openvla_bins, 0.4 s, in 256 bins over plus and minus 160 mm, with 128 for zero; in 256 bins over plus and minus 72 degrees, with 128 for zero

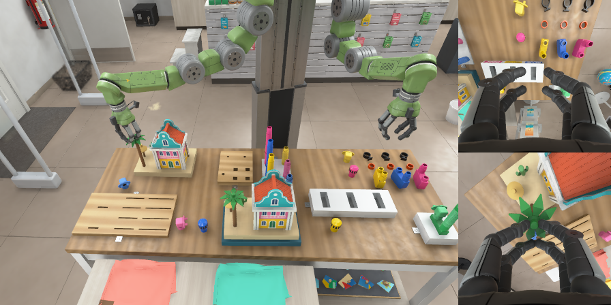R -416 -61 1232, 8 75 66, 84 31 -45, 10, tips 19 -13 146, 18 12 147, -18 7 143, -18 -6 143. L 594 -69 1054, 4 74 67, 100 1 -8, 28, tips 18 22 146, 18 -22 146, -18 -22 147, -18 22 146. Base. Camera 986, -4 -73 -68

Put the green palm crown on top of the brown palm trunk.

128 128 128 128 128 128 41 128 122 128 128 135 128 128 134 129 128 122 129 128 128 128 128 128 128 56 128 128 128 128 128 128 128 128 128 128 128 128 128 128 128
